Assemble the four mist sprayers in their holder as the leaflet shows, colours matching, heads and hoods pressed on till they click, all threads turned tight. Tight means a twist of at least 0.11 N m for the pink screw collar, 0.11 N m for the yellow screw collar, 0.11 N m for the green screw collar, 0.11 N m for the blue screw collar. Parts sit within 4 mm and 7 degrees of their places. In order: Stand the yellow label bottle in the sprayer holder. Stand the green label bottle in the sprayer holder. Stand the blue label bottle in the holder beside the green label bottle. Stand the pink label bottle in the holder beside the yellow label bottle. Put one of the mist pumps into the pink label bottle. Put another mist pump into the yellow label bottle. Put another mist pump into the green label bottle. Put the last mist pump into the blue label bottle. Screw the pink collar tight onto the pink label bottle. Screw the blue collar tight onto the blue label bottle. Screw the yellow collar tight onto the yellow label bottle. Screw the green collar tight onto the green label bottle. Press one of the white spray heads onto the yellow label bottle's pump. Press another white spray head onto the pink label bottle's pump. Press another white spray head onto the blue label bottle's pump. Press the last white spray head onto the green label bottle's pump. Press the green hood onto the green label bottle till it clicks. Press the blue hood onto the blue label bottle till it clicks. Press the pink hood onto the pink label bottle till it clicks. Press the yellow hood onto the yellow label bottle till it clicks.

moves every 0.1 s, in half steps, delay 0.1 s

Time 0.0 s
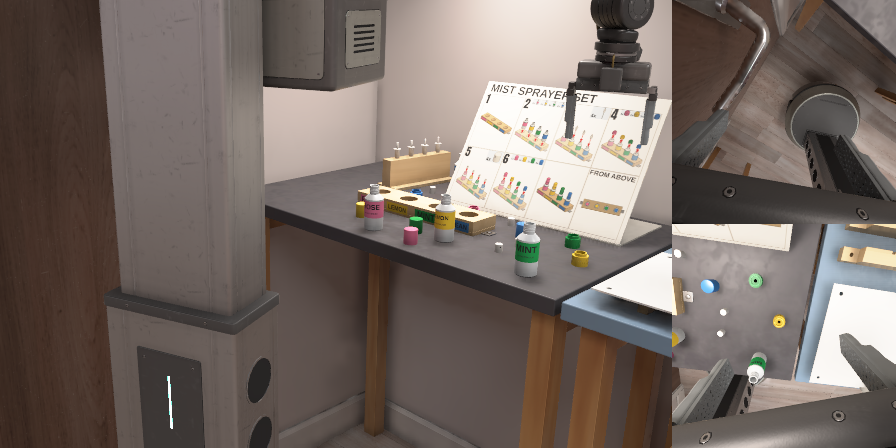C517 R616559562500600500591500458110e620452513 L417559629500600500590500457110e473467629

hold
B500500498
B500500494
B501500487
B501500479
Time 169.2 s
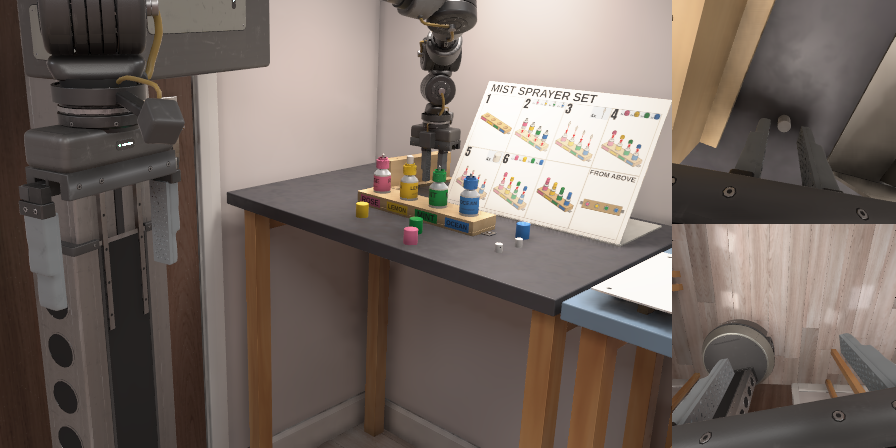C517 R457559393500600500449500414110e407452393 L560607681500600500576500435029e557504630

hold
hold
L500514500
L500526500
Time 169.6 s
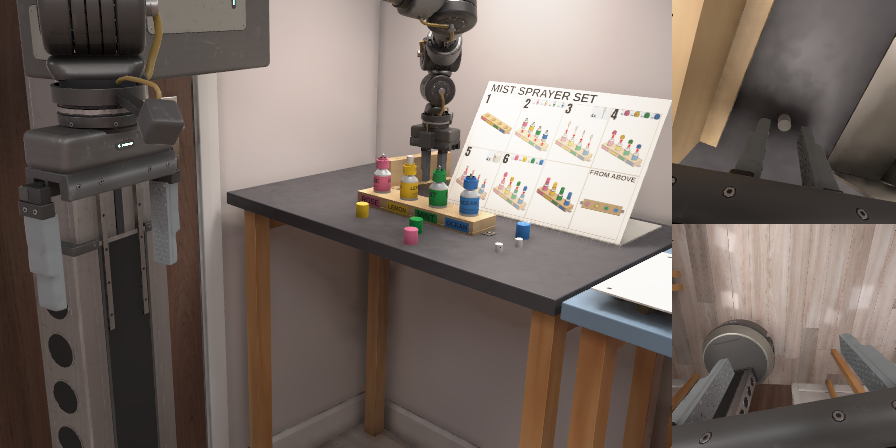C517 R457559393500600500449500414110e407452393 L559607681500600500576500435029e557504630

L500532500e491538498
L499528502503500500471
L500518500
L500508500
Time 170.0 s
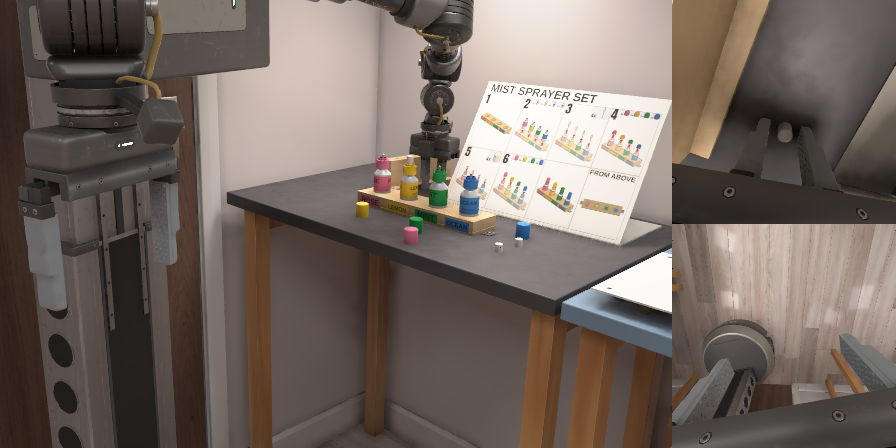C517 R457559393500600500449500414110e407452394 L559612681500600500576500435023e556509630

hold
L498498499
L497484497
L491466492
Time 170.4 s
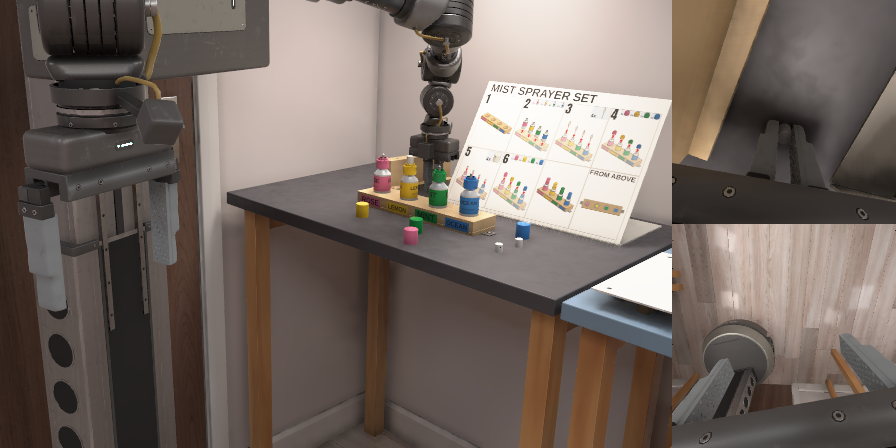C517 R457559393500600500449500414110e407452393 L559613681500600501576500435013e556510629

L472446477500496500500
L453430460499494502500
L434422445499490502500
L424418436499490502500
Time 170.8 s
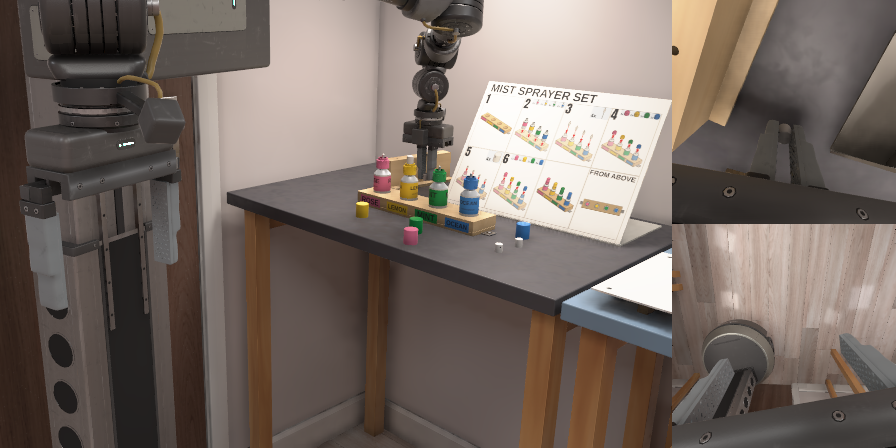C517 R457559393500600500449500414110e407452394 L553602676500600501578500437013e559505624

L419420432500488500500e521434460
L419422432499490502500e516426472
L420430433499490502500e510430482
L425442440499492502500e507432495
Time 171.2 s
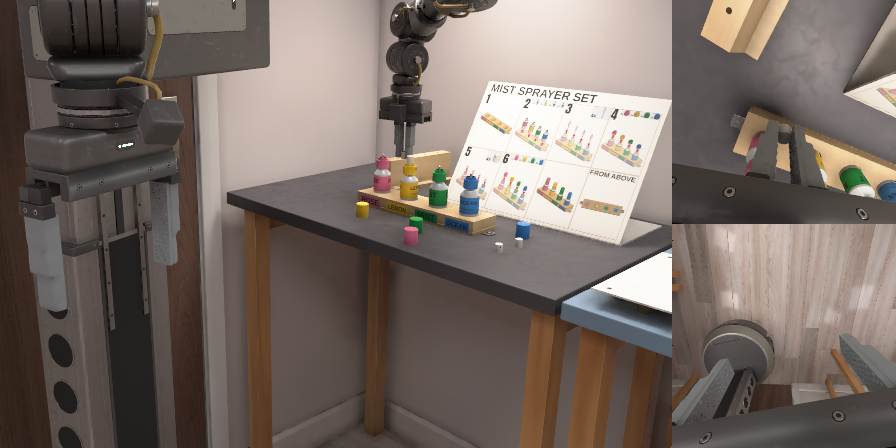C517 R457559393500600500449500414110e407452394 L538587663500600501582500443013e564493615

L441464453e499448504
L460484467e498472509
L479498485
L492500494499498502500
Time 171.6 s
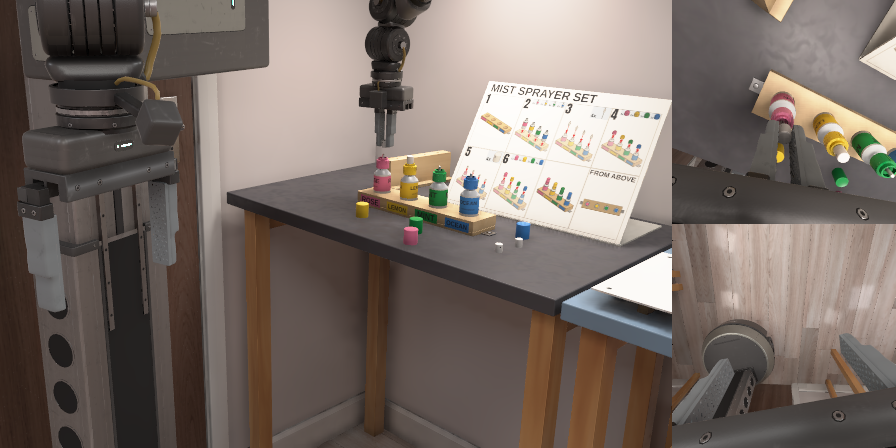C517 R456559393500600500449500414110e407452394 L528580655501600501584500445013e564484615

hold
hold
hold
hold
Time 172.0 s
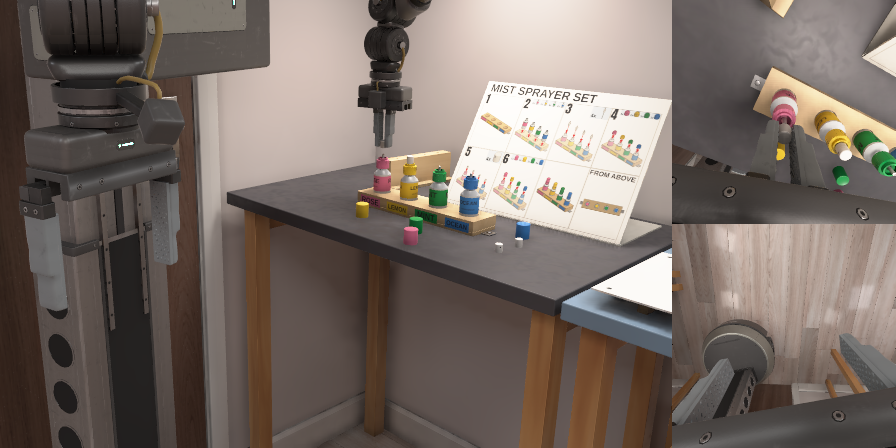C517 R457559393500600500449500414110e407452393 L528580654500600500584500446013e564484615

L500510500
L501520498
L500526500
L500524500
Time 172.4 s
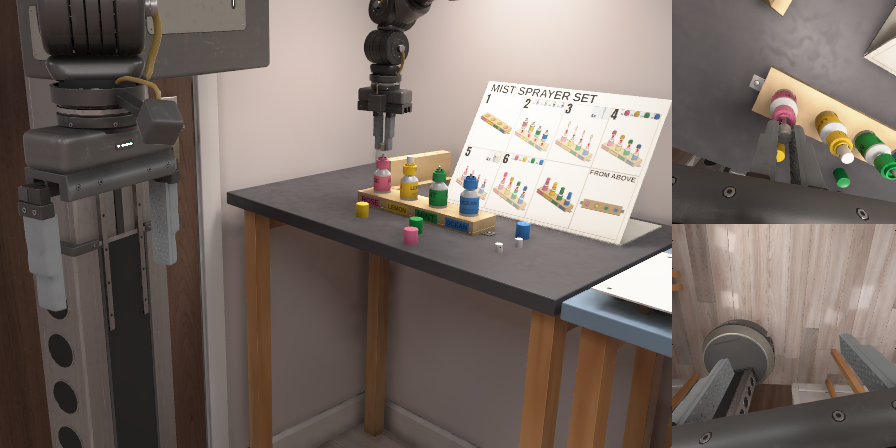C517 R457559393500600500449500414110e407452393 L528583654500600500584500446013e564485615

L499514502
hold
L500506500
hold
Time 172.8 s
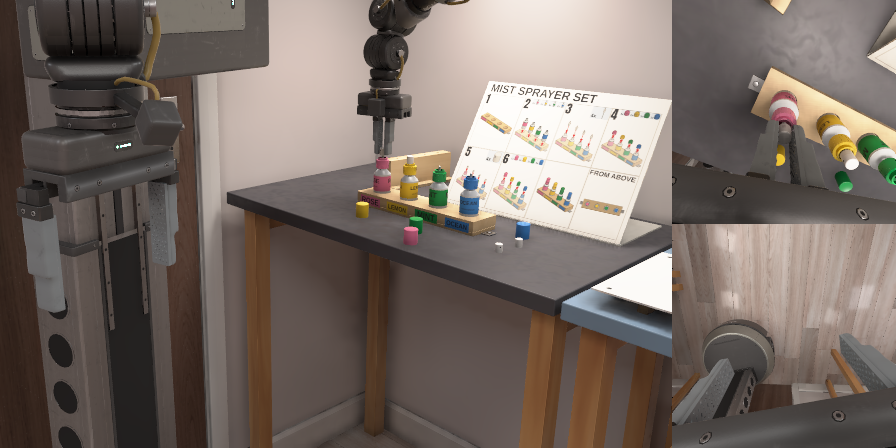C517 R456559393500600500449500414110e407452393 L528584654500600501584500446013e564487615

hold
L500516500
L500522500
L500522500
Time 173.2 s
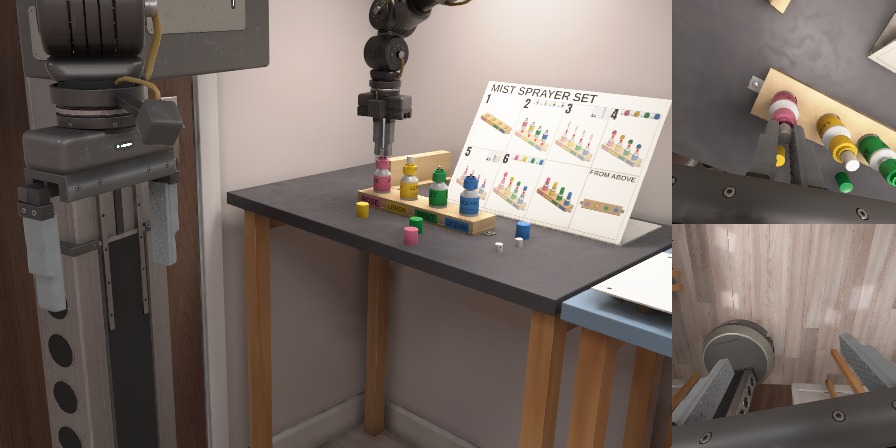C517 R456559393500600500449500414110e407452393 L528585654500600500584500446013e564487615

hold
hold
hold
L502508501
L502502501497502500516
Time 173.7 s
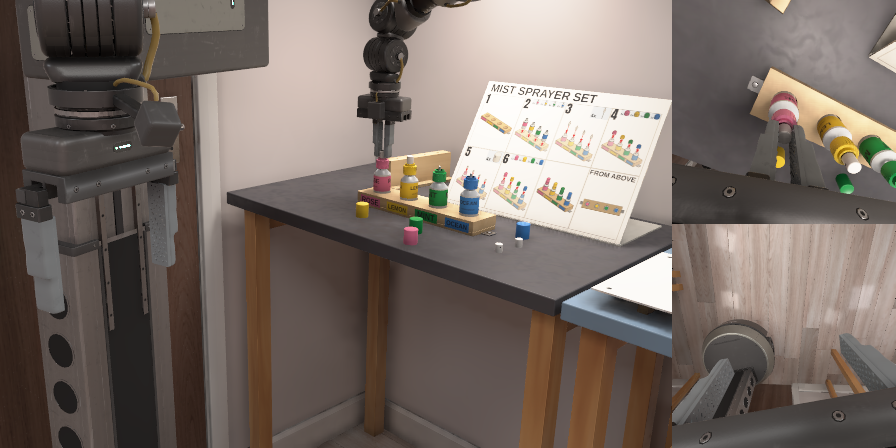C517 R456559393500600500449500414110e407452393 L528586654500600501584500446013e564488615

L502500501
L499500502500500500500
hold
L498496499
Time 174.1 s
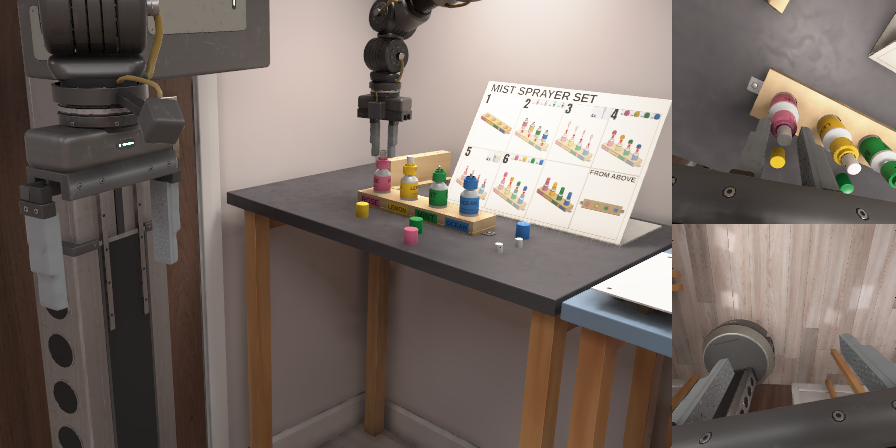C517 R457559393500600500449500414110e407452394 L528586654500600500584500445029e564488615

L500478497
L501460498
L503452497
L509458492
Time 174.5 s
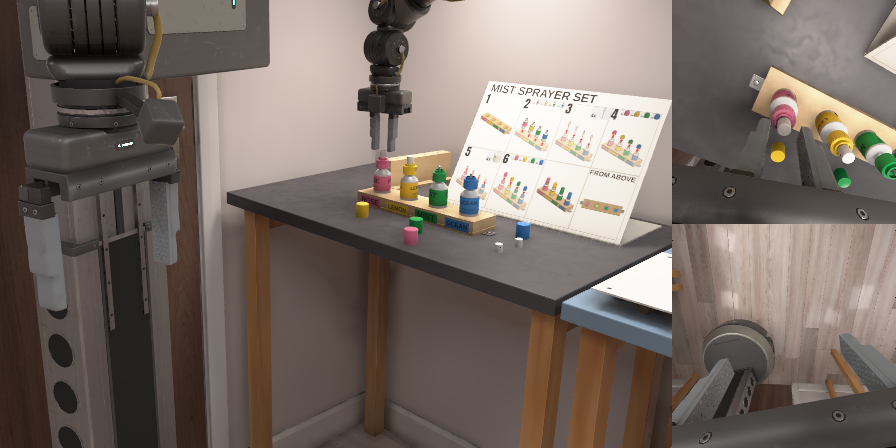C517 R457559393500600500449500414110e407452394 L528581654500600500584500445029e564485615

L527472468
L549486442
L571498416
L582504402
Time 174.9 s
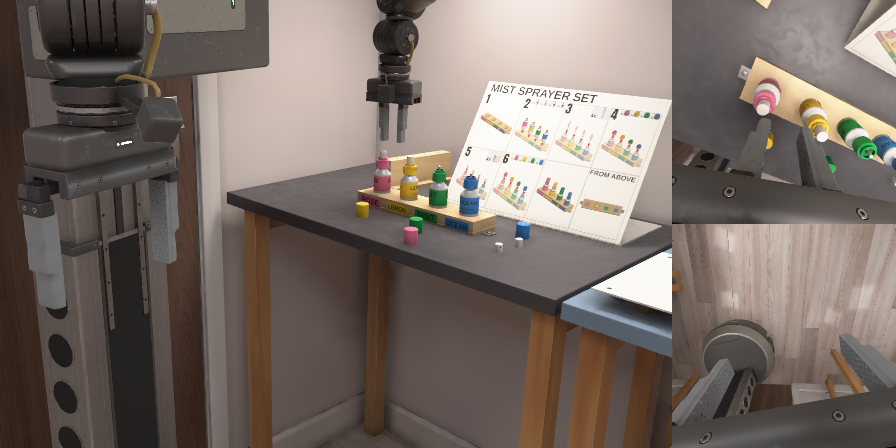C517 R456558393500600500449500414110e407452394 L534576647500600500584500446029e565480606

L589508394
L588510396
L589512394e476494373
L588514396e472490387
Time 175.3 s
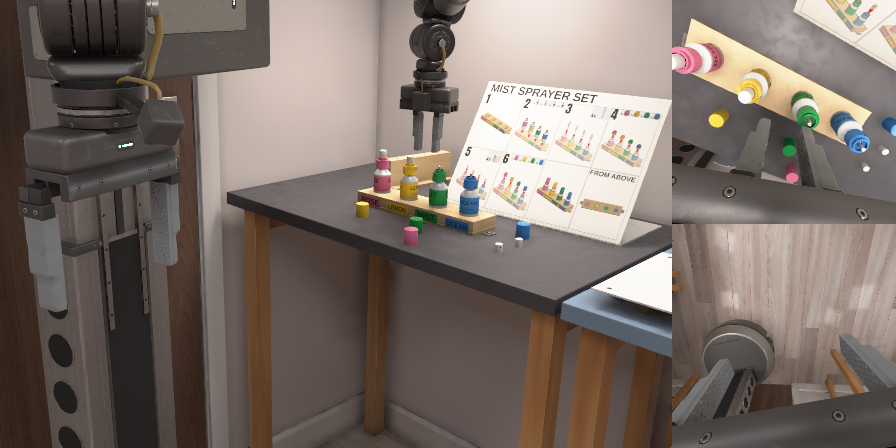C517 R457559393500600500449500414110e407452394 L551578627500600500584500446029e565479579

L589518394
L588522399
L589530397
L588536399
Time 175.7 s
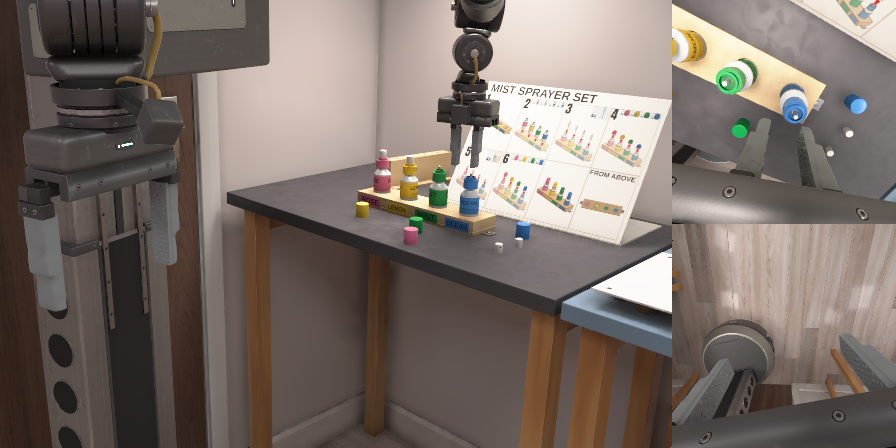C517 R457559393500600500449500414110e407452393 L568582607500600500584500446029e559478559

L582550402
Re499500502 L576562410e489538475
L563580428
L549588445
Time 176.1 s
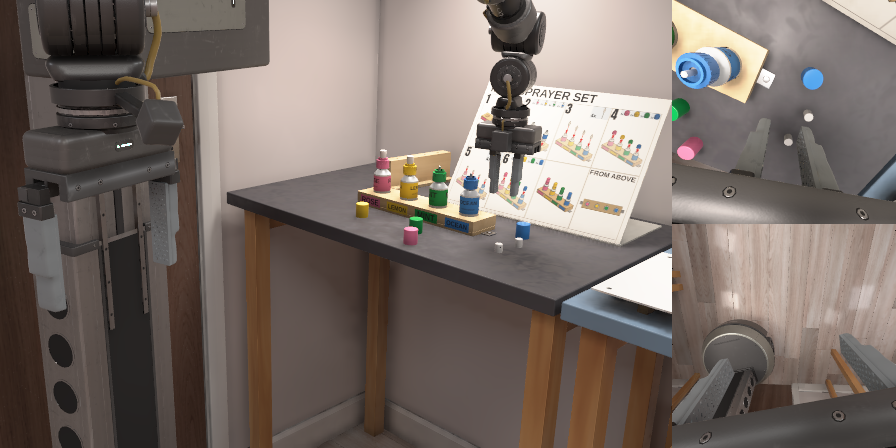C517 R457559393500600500449500414110e407452393 L583592589500600500584500445029e555484549

L530582468
L514562486e498562506
L504534498e497542503
L499514502e495522496
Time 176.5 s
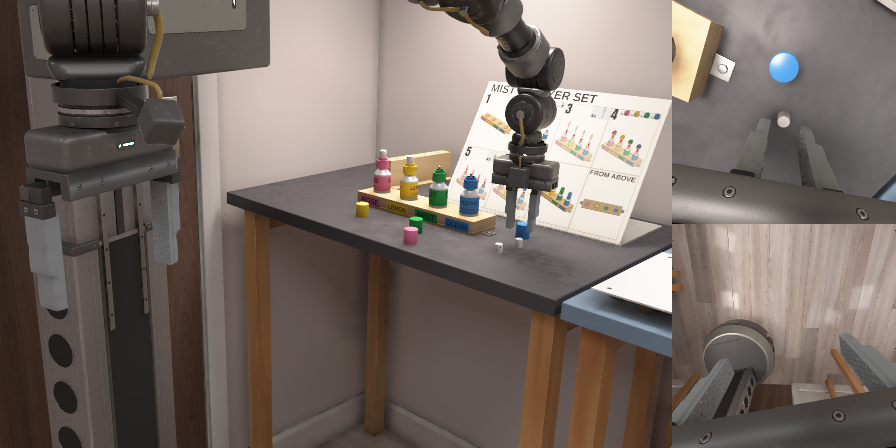C517 R457559393500600500449500414110e407452394 L588606583500600500584500446029e554495550

hold
hold
hold
hold
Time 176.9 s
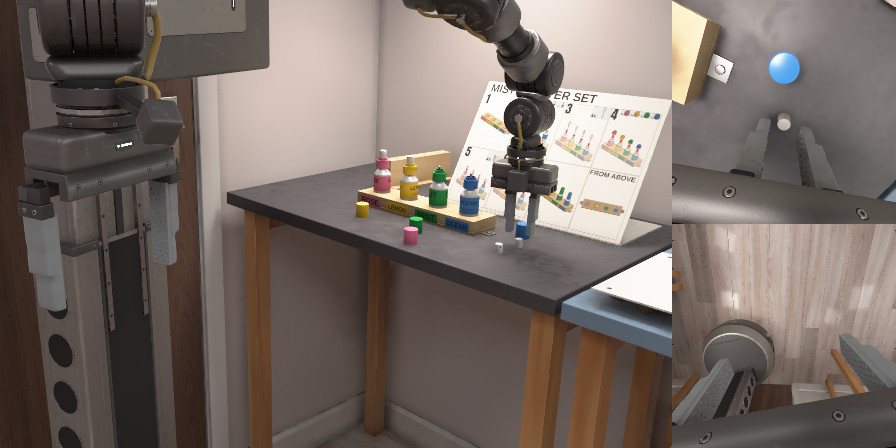C517 R456559393500600500449500414110e407452394 L588607582501600500584500445029e554498549

L499514502
L499526502499500502500
L499532502
L502528501500500500471e496530505
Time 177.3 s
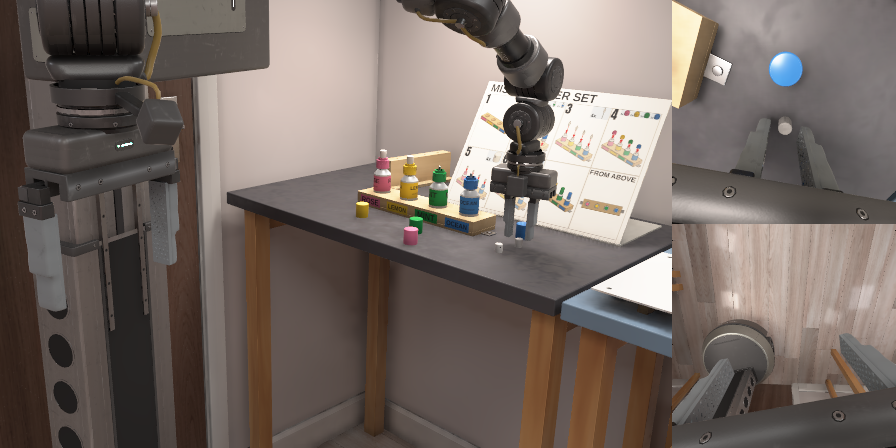C517 R456559393500600500449500414110e407452394 L588610583500600500584500445029e554500550

L502520501
hold
hold
L500498500
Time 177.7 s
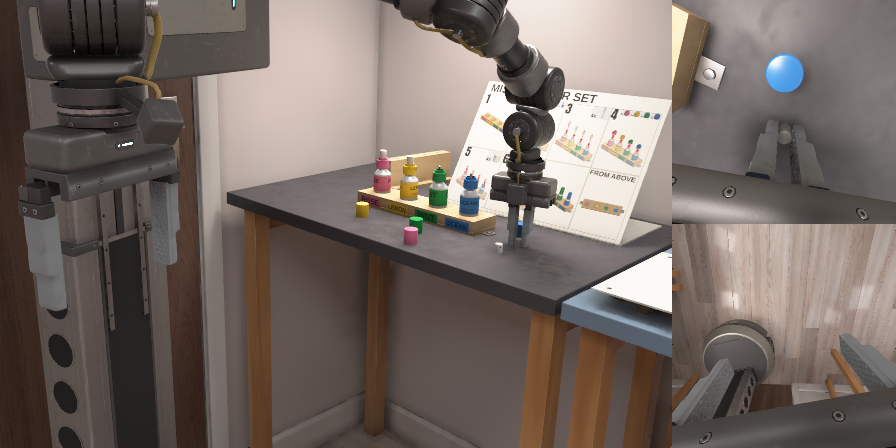C517 R457559393500600500449500414110e407452394 L588613583500600500584500446014e554504551

L499476502
L498448506
L486414522
L471392541
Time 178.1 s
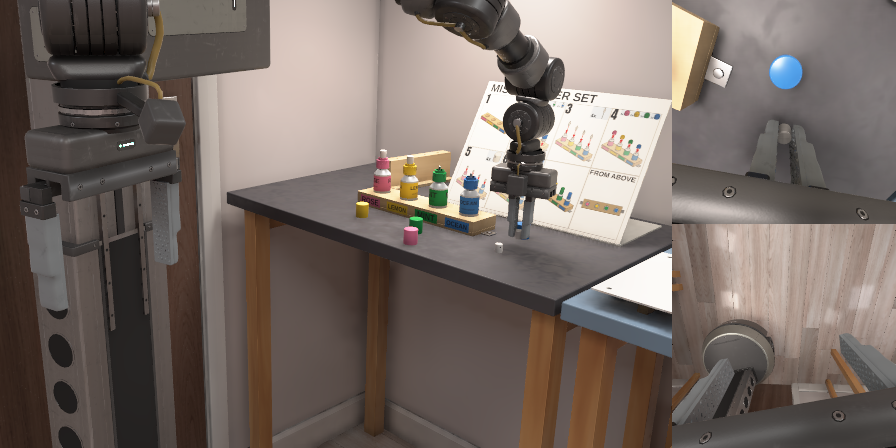C517 R457559393500600500449500414110e407452394 L588607584500600500584500446014e553501550

L453388568e509426502
L442400587e518430523
L435420599
L435438599
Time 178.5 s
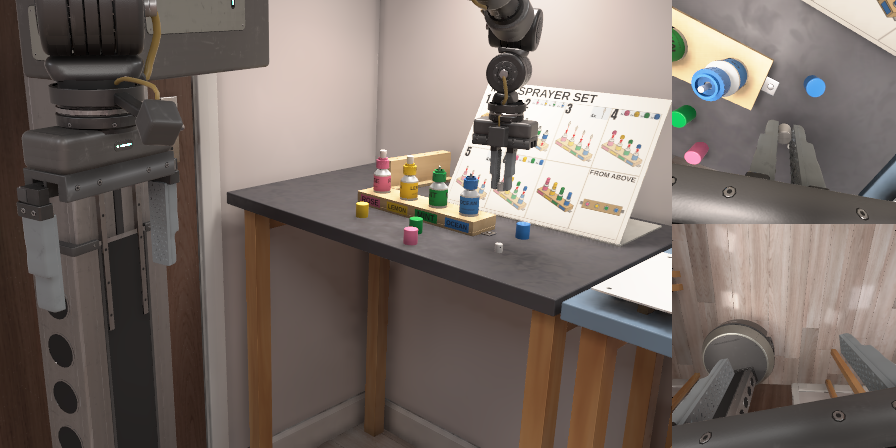C517 R456559393500600500449500414110e407452394 L579587596501600500584499445014e555487549

L447462581
L464484556
L480498527
hold
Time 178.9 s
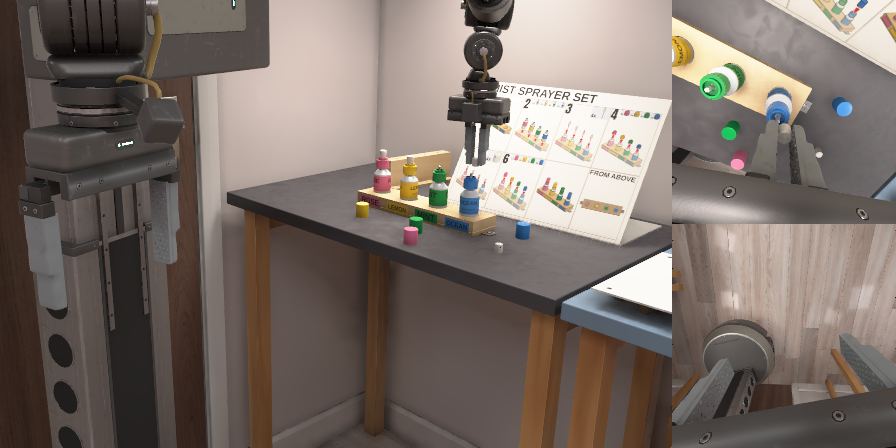C517 R457559393500600500449500414110e407452394 L570580610500600500584500446013e559483557

hold
hold
hold
L499510502
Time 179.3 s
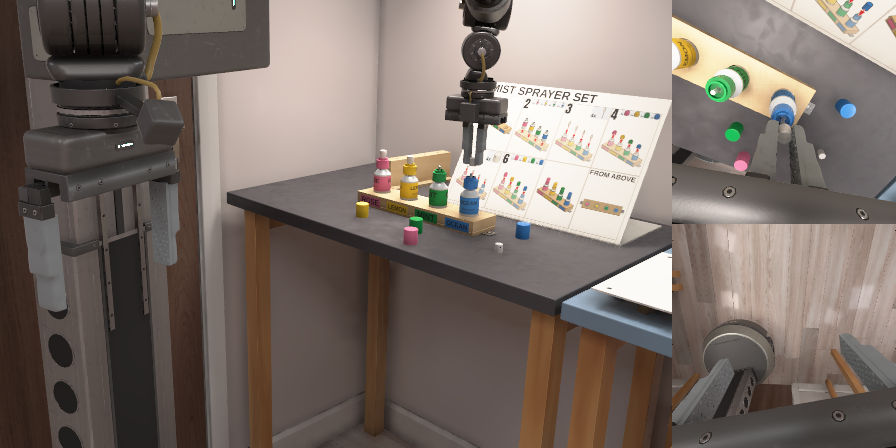C517 R457559393500600500449500414110e407452394 L570580611500600500584500446013e559483558

L497522500
L497528500
L500524500
L500514500
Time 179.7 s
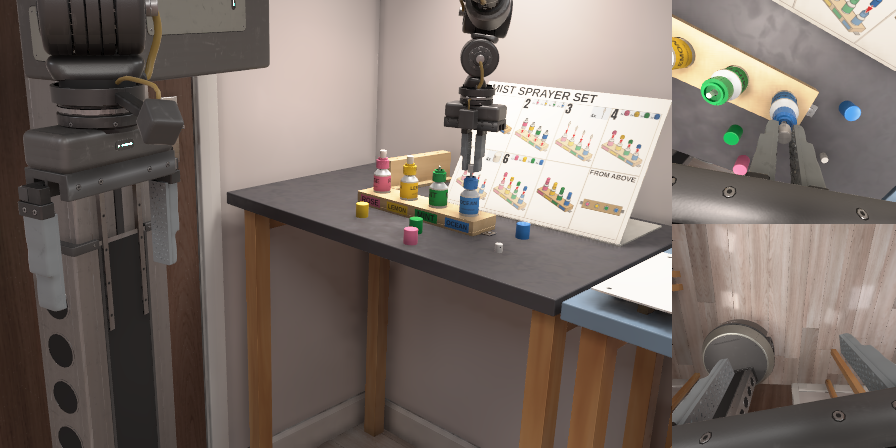C517 R457559393500600500449500414110e407452394 L569584611500600500584500446013e559486558

hold
hold
hold
L502516501
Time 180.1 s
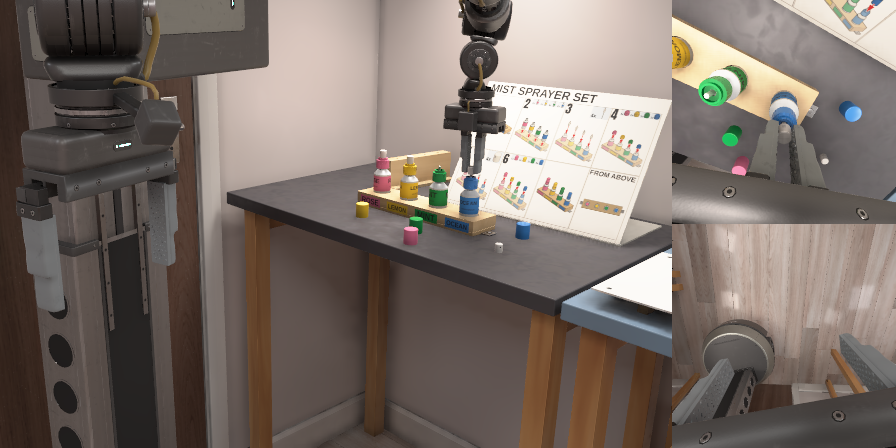C517 R456559393500600500449500414110e407452394 L569584611500600500584500446013e559487558

L500524503
L500524503
hold
hold
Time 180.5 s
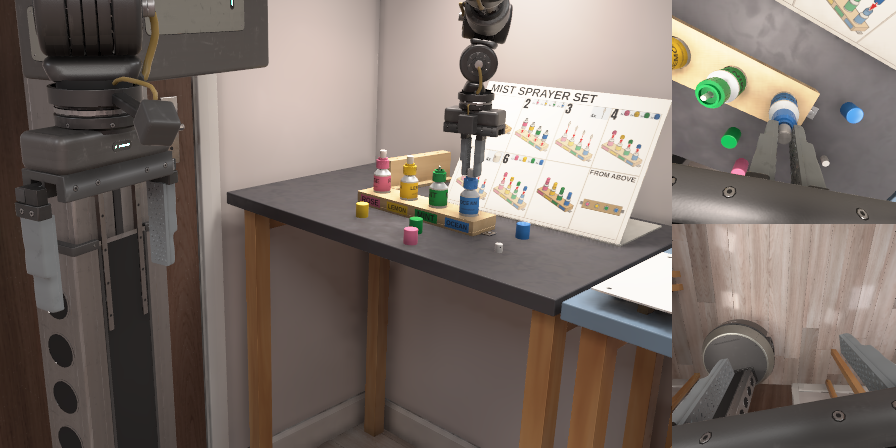C517 R456559393500600500449500414110e407452394 L569586611500600500584500445014e559488559

hold
L502508501
L502502501499500502515
L502500501
hold
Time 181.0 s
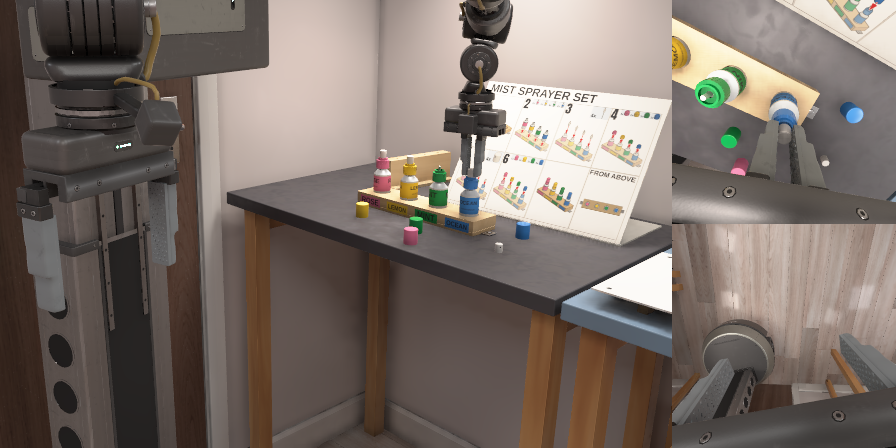C517 R456559393500600500449500414110e407452394 L569586611500600500584500446017e559488559

hold
L497496500
L497478500
L500462500
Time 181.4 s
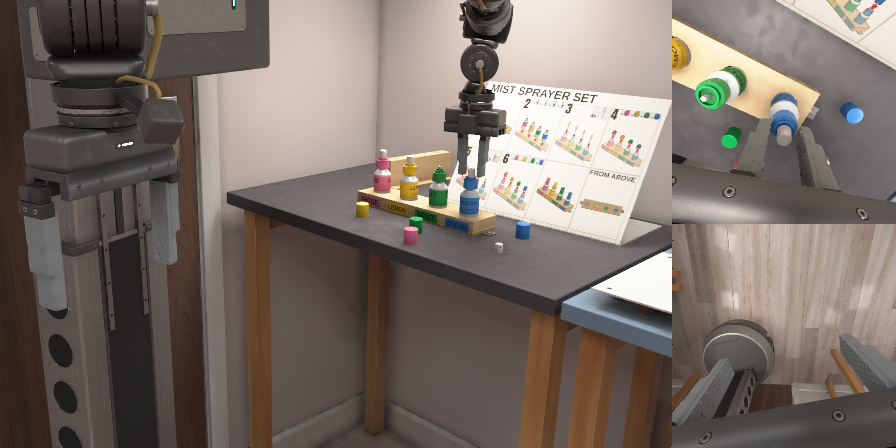C517 R457559393500600500449500414110e407452394 L569585611500600500584500446029e559488559

L503454497
L502460488
L507484467e488480471
L512510442e481494458
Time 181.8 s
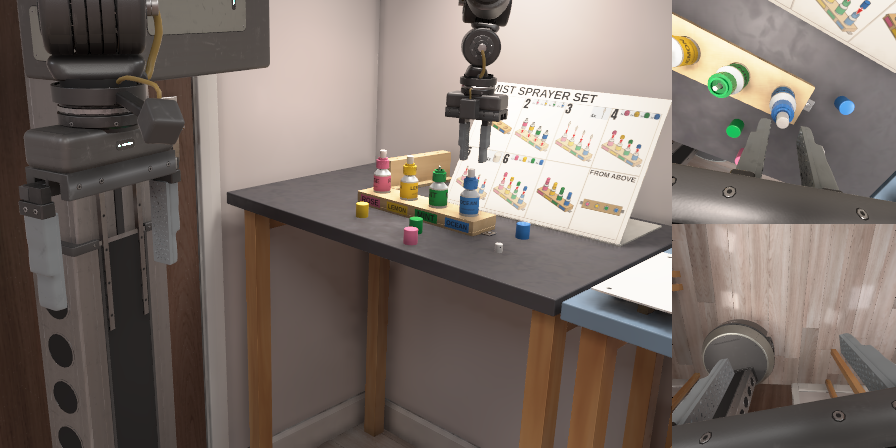C517 R457559393500600500449500414110e407452394 L569578610500600500584500446029e559482557

L520540417
L523560402
L524572394
L522576396
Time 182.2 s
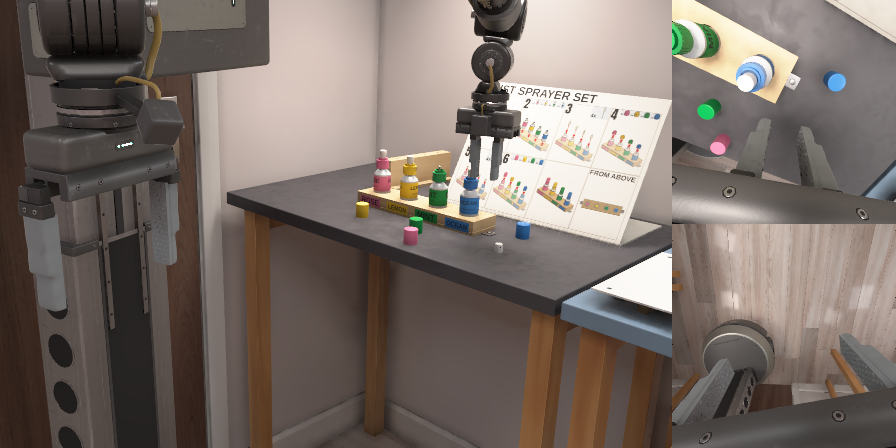C517 R457559393500600500449500414110e407452393 L573586594499600500584500446029e554484548

L520580407
L516584425
L512574452
L507556477
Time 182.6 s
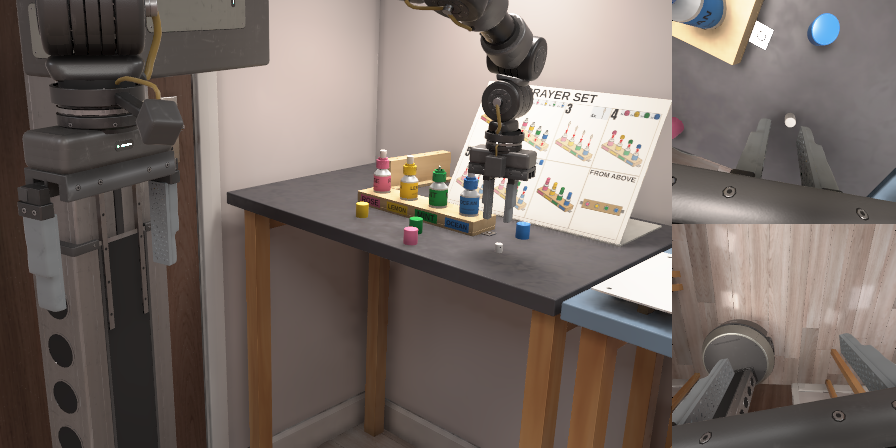C517 R456559393500600500449500414110e407452393 L577601577499600500584500446029e547494539

L502530491
hold
L500500500
hold
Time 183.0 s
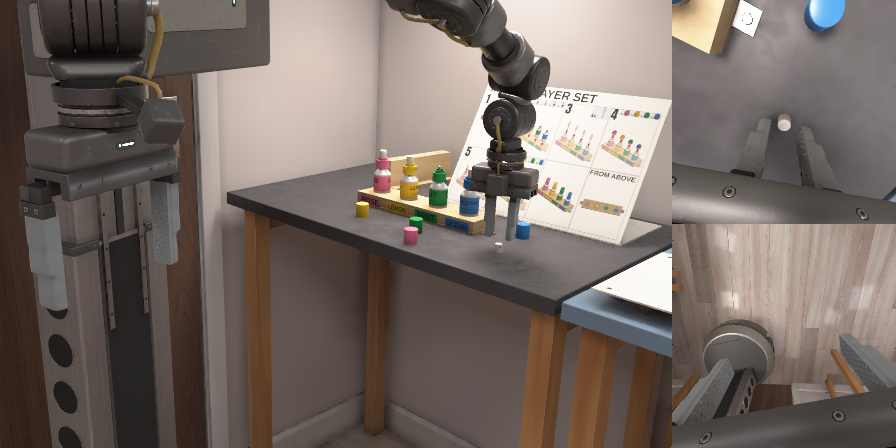C517 R457559393500600500449500414110e407452393 L577607575500600500584500446029e546500538

hold
hold
hold
L502498501
hold
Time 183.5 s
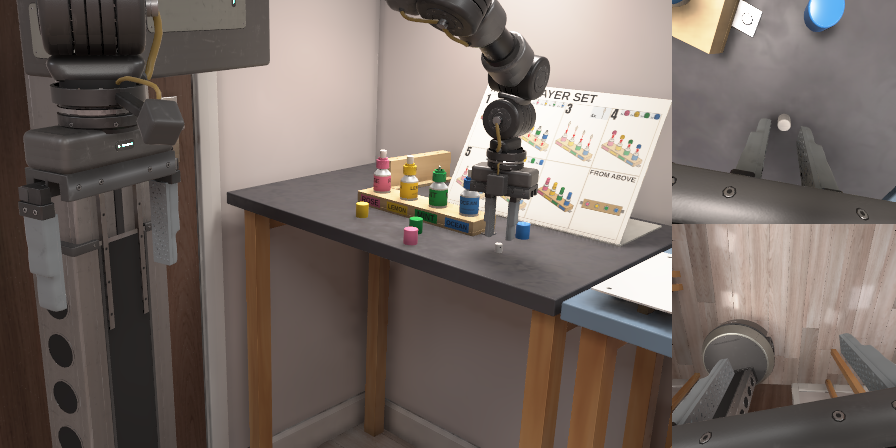C517 R457559393500600500449500414110e407452393 L577607575500600500584500445029e546500538

hold
hold
L500514500
L500528500
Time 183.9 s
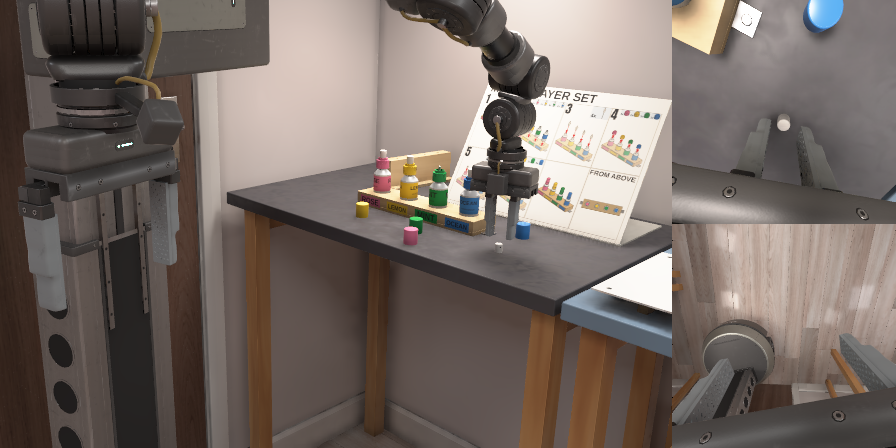C517 R457559393500600500449500414110e407452393 L578606575500600500584500445029e546499538

L499536502
L499530502501500498472e504518508
L500518500
L500506500
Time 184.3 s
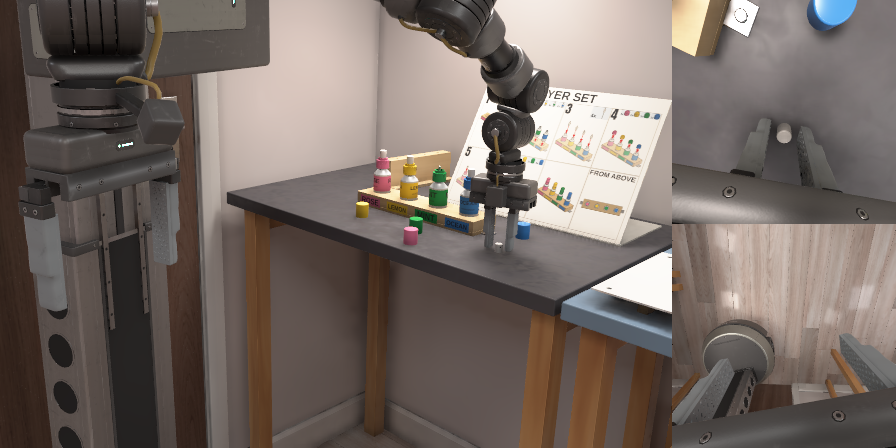C517 R457559393500600500449500414110e407452393 L577613575500600500584500445022e546503540

hold
L498496499
L500478500
L499452504
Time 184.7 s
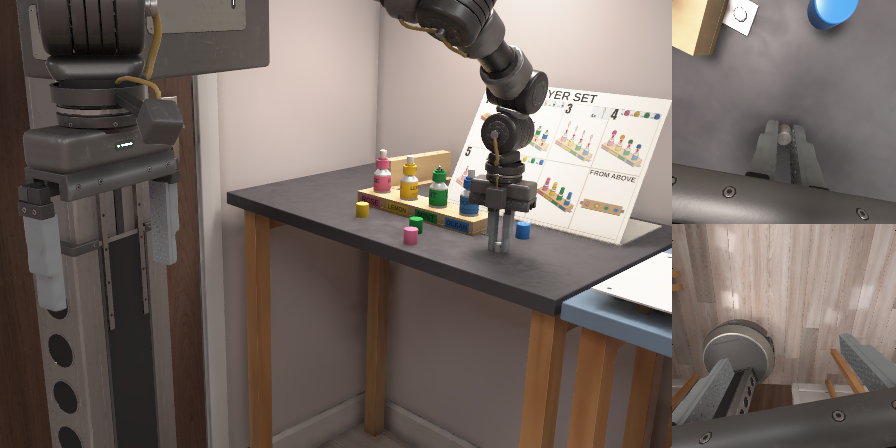C517 R457559393500600500449500414110e407452394 L577612575500600500584500445014e546503540

L493418518
L484394534
L474388559500500503500
L464398580e526430528
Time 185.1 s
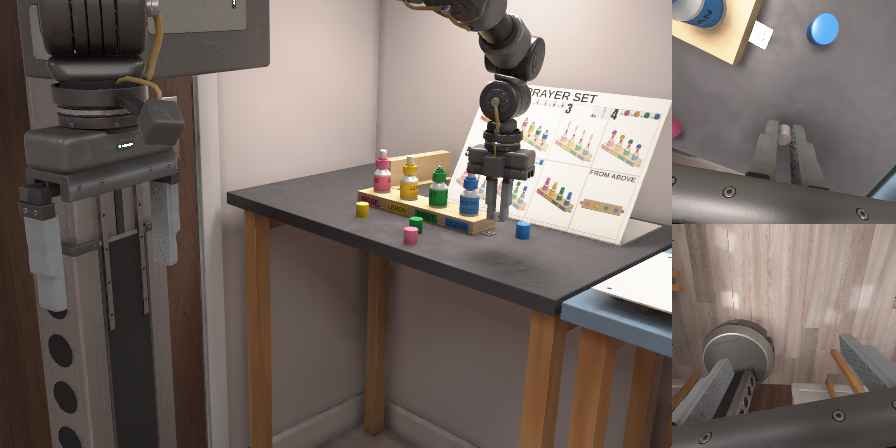C517 R457559393500600500449500414110e407452394 L576596579501600500584499445014e547494537

L456416602e535442548
Re500500500 L450434615499500502500e543456567
L447448625e548472585
L446460630e551480598
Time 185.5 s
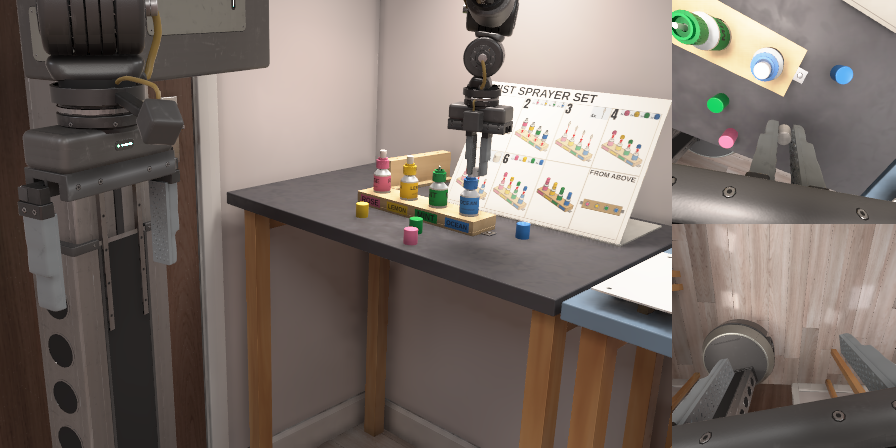C517 R457559393500600500449500414110e407452394 L567581598500600500584500445014e552483545

L445476624e548490608
L449492617e542506606
L462512586e528518584
L477524552e517530551
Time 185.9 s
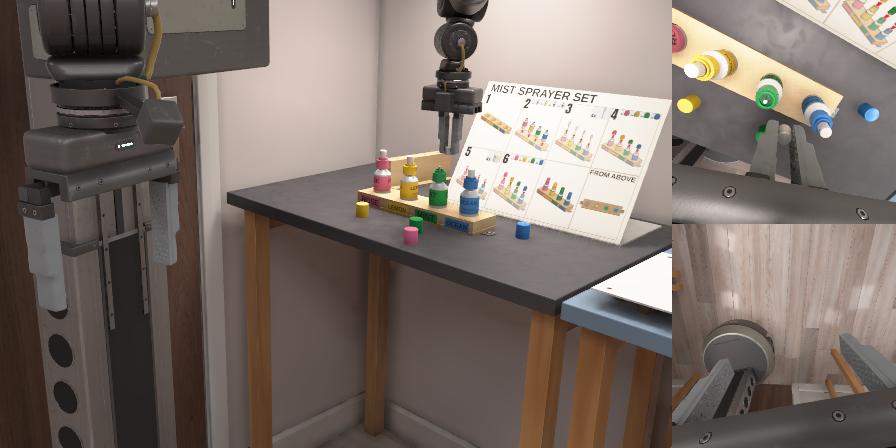C517 R457559393500600500449500414110e407452394 L558577621500600500584500445014e561481565

L490522521e508522522
hold
hold
hold
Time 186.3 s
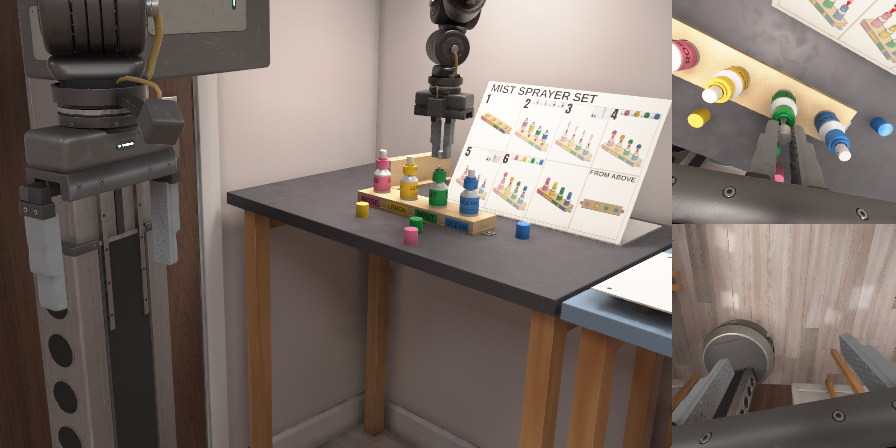C517 R457559393500600500449500414110e407452394 L556580626500600500584500445014e564485572

hold
hold
L500512500
L500524500
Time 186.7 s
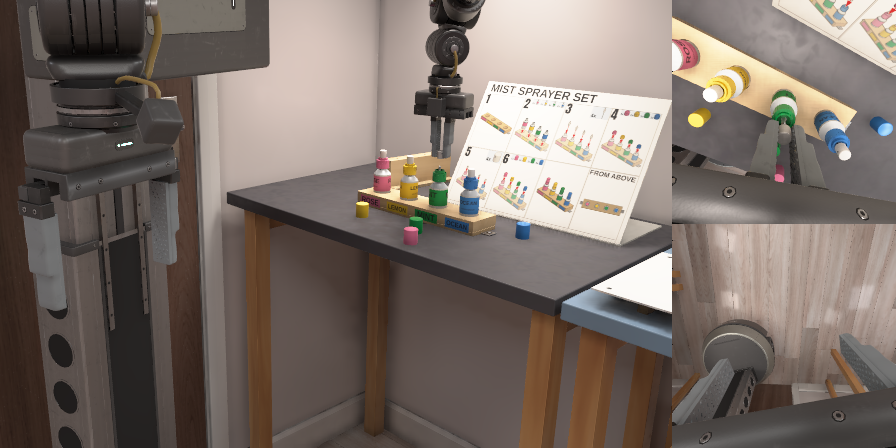C517 R457559393500600500449500414110e407452394 L556580626500600500584500445014e564485572

L497528500
L500524500
L500514500
hold
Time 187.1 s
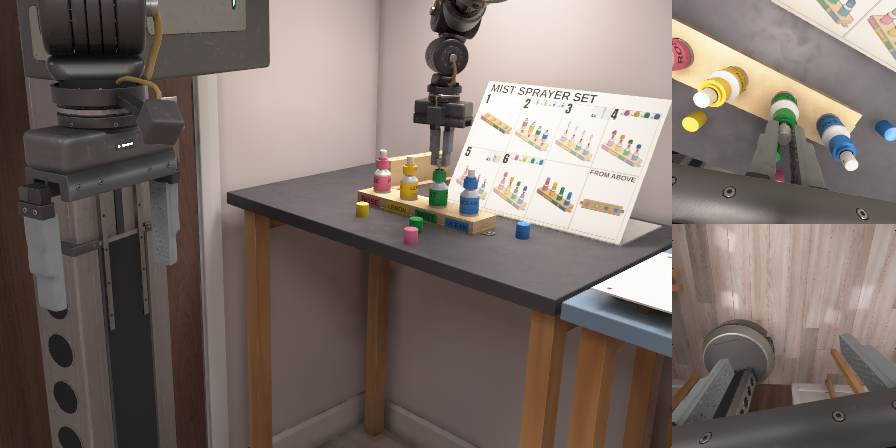C517 R457559393500600500449500414110e407452394 L556584626500600500584500445014e563489572

hold
hold
L502516501
L502524501
hold
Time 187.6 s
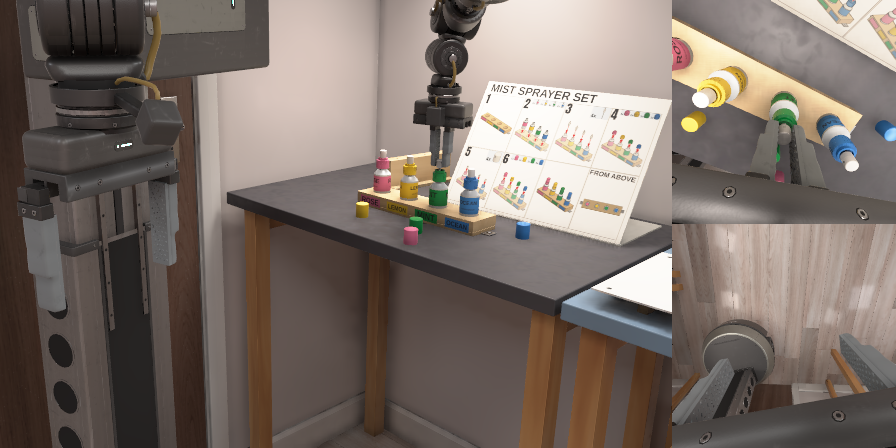C517 R456559393500600500449500414110e407452394 L555585625500600500584500445014e563489572

L500516503
hold
L502514501500500500500
hold
L502510501
L502504501
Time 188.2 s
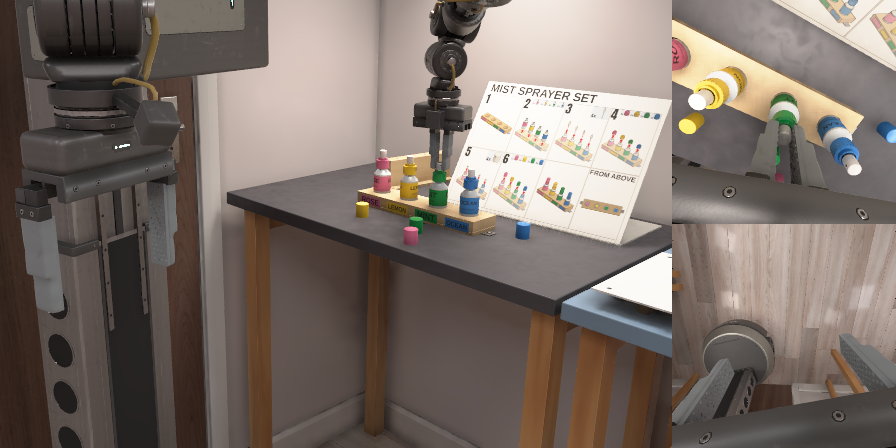C517 R456559393500600500449500414110e407452394 L555586625500600500584500445014e563490572

L502500501500500500515
hold
hold
hold
